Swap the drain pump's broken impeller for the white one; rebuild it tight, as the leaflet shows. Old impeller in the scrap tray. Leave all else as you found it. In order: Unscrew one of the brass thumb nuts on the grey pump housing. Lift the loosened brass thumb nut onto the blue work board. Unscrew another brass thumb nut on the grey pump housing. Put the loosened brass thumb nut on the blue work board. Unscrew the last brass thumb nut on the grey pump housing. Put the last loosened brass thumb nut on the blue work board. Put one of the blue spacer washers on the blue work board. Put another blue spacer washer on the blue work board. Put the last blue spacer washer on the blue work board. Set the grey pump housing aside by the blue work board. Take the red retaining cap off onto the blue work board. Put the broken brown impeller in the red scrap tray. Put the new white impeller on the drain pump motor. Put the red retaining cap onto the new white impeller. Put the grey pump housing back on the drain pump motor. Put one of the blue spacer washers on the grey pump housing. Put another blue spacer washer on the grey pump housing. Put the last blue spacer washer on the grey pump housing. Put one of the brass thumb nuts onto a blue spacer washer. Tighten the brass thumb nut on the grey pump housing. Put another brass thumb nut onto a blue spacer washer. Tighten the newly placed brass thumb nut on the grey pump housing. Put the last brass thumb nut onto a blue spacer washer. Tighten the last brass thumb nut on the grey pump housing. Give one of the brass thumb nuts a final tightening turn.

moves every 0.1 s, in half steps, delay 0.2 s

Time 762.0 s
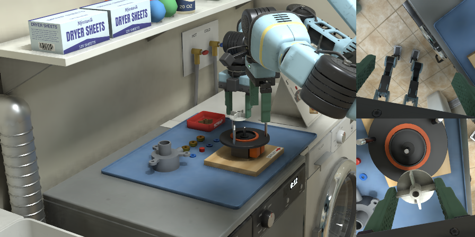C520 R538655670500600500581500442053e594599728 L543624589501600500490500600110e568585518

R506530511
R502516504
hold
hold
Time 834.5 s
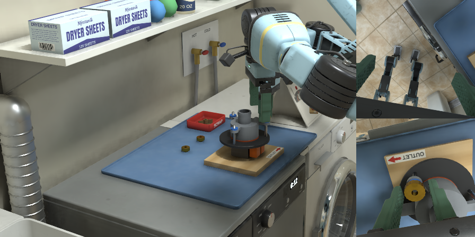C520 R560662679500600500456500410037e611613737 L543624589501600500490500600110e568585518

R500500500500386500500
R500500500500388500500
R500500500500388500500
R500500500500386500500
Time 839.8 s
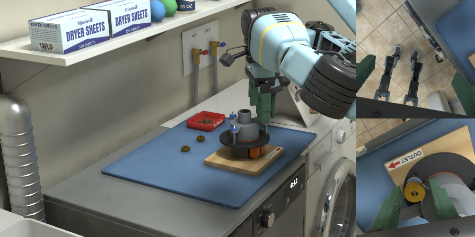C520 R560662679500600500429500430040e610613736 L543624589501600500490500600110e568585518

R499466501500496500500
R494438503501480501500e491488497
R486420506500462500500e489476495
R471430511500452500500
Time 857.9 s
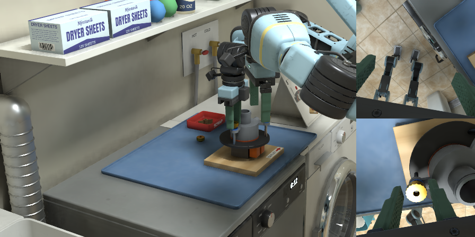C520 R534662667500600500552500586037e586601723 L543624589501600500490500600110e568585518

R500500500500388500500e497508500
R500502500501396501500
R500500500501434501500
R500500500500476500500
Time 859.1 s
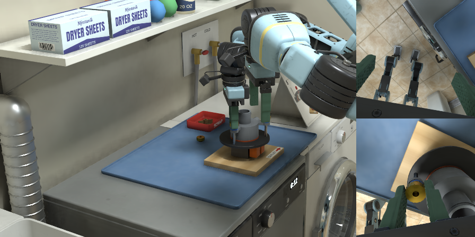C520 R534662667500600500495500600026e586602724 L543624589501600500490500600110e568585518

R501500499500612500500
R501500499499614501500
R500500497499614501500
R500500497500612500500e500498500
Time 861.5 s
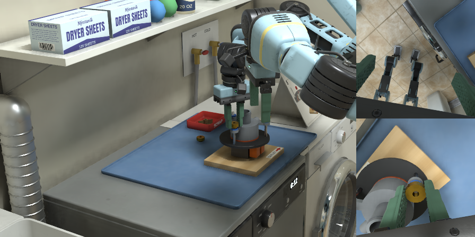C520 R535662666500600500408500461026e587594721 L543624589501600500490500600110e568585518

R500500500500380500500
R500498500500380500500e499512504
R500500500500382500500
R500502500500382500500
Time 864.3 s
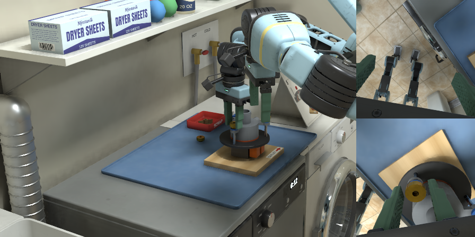C520 R534662667500600500444500583036e585603724 L543624589501600500490500600110e568585518

R500500500500610500500e500500500
R500500500500612500500
R500500500500612500500
R500500500500614500500
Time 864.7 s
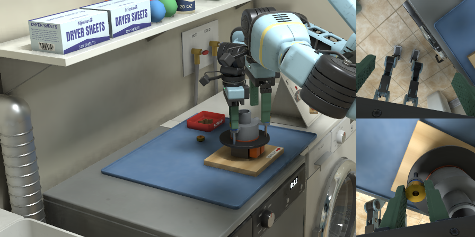C520 R534662667500600500506500600026e586602724 L543624589501600500490500600110e568585518

R500500500500614500500e498494496
R500500500500614500500
R499500499500614500500e499498499
R499500499500612500500
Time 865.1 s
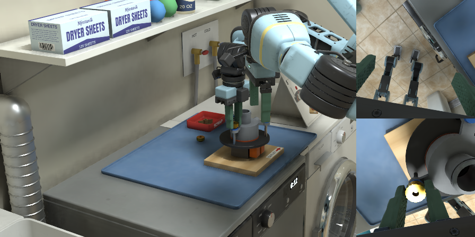C520 R534662667500600500579500561026e586601723 L543624589501600500490500600110e568585518

R499500499500612500500
R499500499500614500500e501492499
R499500499500616500500
R499500499500616500500e500498500
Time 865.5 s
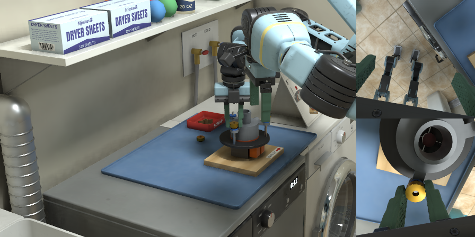C520 R535662667500600500598500480026e586599723 L543624589501600500490500600110e568585518

R499500499500618500500
R499500499500620500500
R499500499500620500500
R499500499500618500500e501494499
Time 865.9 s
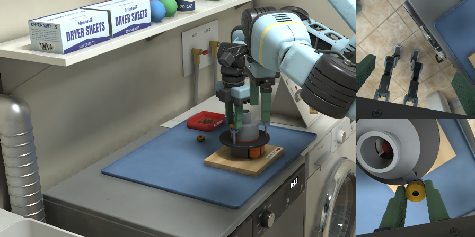C520 R535662667500600500547500412026e586598723 L543624589501600500490500600110e568585518

R497500500500618500500
R497500500500620500500
R497500500500620500500e501492499
R497500500501620501500
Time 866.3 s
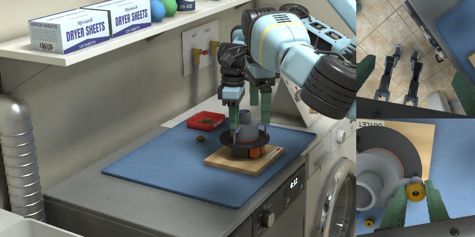C520 R535662667501600500461500408026e586596722 L543624589501600500490500600110e568585518

R497500500501618501500e501492499
R499500501500618500500
R499500501500574500510
R499500501500480500500
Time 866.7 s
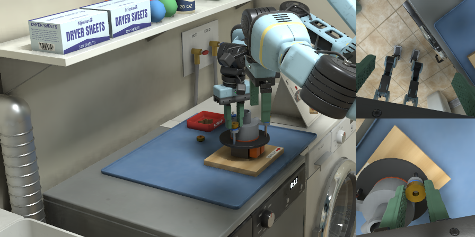C520 R535662666500600500404500473026e587594721 L543624589501600500490500600110e568585518

R499500501500410500500e499512504
R500500500500384500500
R500500500500380500500
R501500499500380500500e499512504
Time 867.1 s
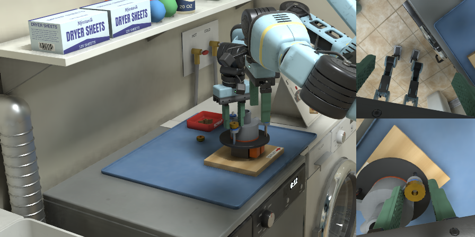C520 R534662667500600500412500452036e587594722 L543624589501600500490500600110e568585518

R500502500500382500500
R500500500500382500500
R500500500500382500500
R500500500500380500500e499514504
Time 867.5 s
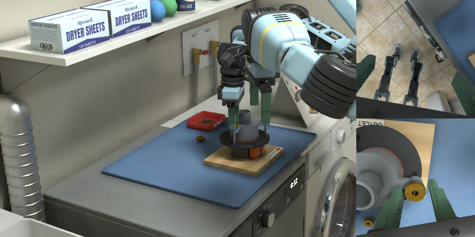C520 R534662667500600500483500402036e586597722 L543624589501600500490500600110e568585518

R500500500500380500500
R500500500500382500500
R500500500500382500500
R500500500500382500500e499508501
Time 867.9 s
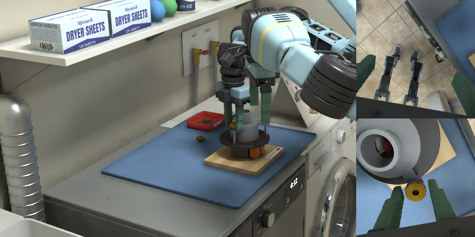C520 R534662667500600500566500425036e586598723 L543624589501600500490500600110e568585518

R500500500500382500500
R500500500500384500500
R500500500500386500500e500508503
R500500500500386500500
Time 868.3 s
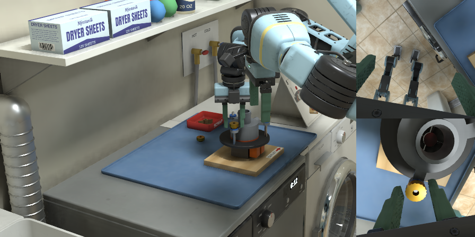C520 R534662667500600500600500504036e586599723 L543624589501600500490500600110e568585518

R500500500500386500500e500508503
R500500500500388500500
R500500500501388499500e496508499
R500500500501386499500
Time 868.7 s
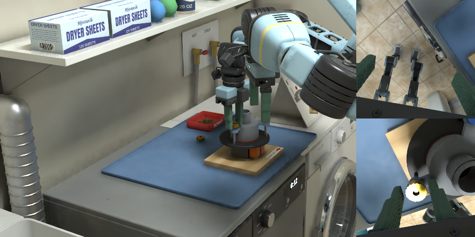C520 R534662667500600500570500571036e586601723 L543624589501600500490500600110e568585518

R500500500500386500500
R500500500500388500500
R500500500500392500500e497508500
R500500500500430500500
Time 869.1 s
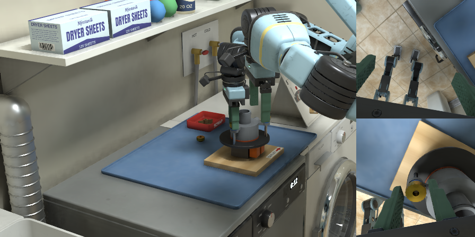C520 R534662667500600500492500600036e586602724 L543624589501600500490500600110e568585518

R500500500500474500500
hold
R500500500
R500500500500506500464
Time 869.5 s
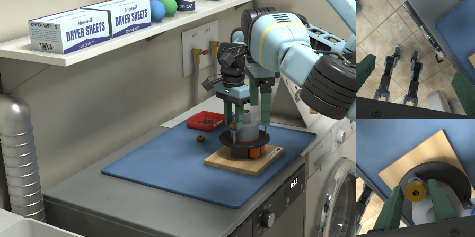C520 R534662667500600500443500582036e586603724 L543624589501600500490500600110e568585518

R500502500500542500500
R500502500500584500500
R500502500500604500500e500498500
R500502500500608500500
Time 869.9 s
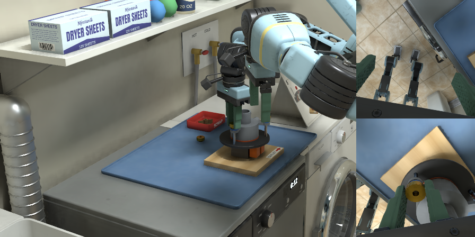C520 R534662667500600500462500593026e586603724 L543624589501600500490500600110e568585518

R500502500500608500500
R500500500500610500500e500500500
R500500500500610500500
R501500499500608500500
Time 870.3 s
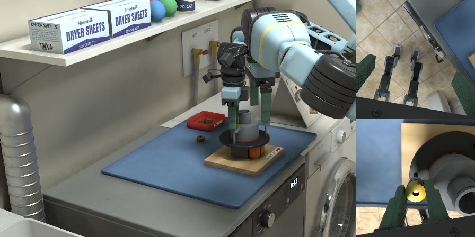C520 R534662667500600500541500591026e586601723 L543624589501600500490500600110e568585518

R500502497500608500500
R500502497499610501500e501494499
R499502499499610501500
R499502499500608500500e500498500
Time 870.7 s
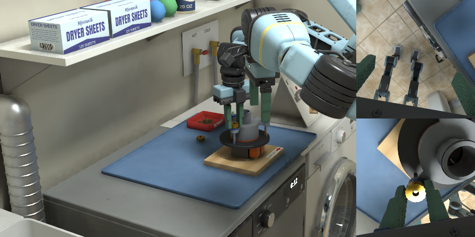C520 R535662667500600500595500532026e586600723 L543624589501600500490500600110e568585518

R499502499499608501500
R499502499499610501500
R499502499500610500500e500494497
R499502499500608500500
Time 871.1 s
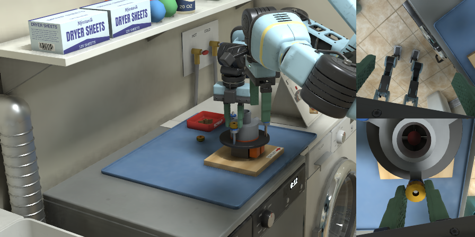C520 R535662667500600500588500452026e586599723 L543624589501600500490500600110e568585518

R499500499500608500500e501498501
R499500499500608500500
R497500500500610500500
R497500500500608500500
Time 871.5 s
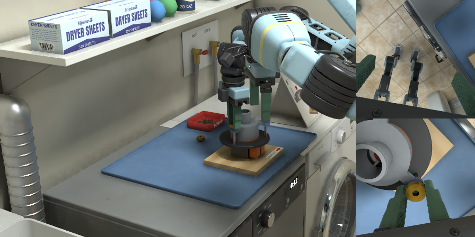C520 R535662667500600500525500403026e586598723 L543624589500600500490500600110e568585518

R497500500501592501500e498494496
R497500500501572501500
R497500500500562500500
R497500500500562500500
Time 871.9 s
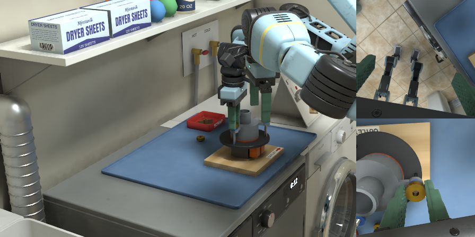C520 R535662667500600500454500411026e586596722 L543624589501600500490500600110e568585518

R497500500500562500500e500498500
R499500501500562500500
R499500501500562500500
R499500501500562500500
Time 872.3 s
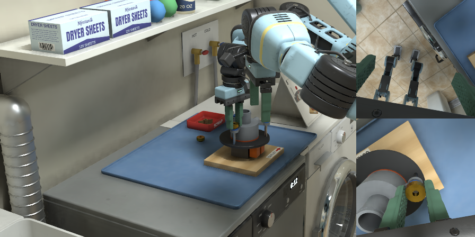C520 R535662666500600500419500442026e586595722 L543624589501600500490500600110e568585518

R499500501500562500500
R499500501500562500500e500500500
R499500501500562500500
R499500501500560500500
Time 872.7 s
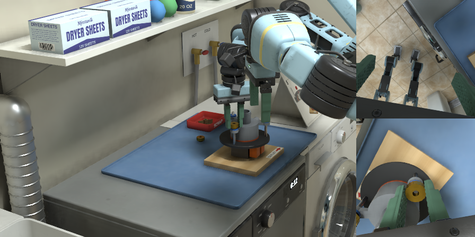C520 R535662666500600500401500484026e587593721 L543624589501600500490500600110e568585518

R499500501501546501500
R499500501501532501500
R500500500500490500500
hold
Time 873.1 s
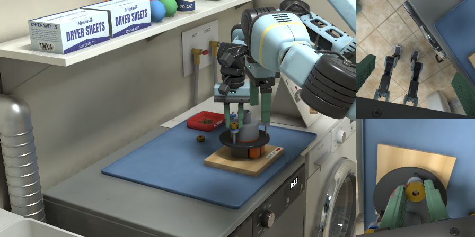C520 R535662666500600500402500522026e587593721 L543624589501600500490500600110e568585518

hold
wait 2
R500500500500498500514
R500498500
R500484500
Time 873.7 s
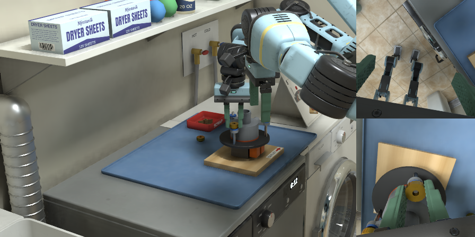C520 R535662667500600500401500516026e587592721 L543624589501600500490500600110e568585518

R499468501500494500500
R497450509500470500500
R492442520500444500500e513498507
R483458539500430500500e513510512
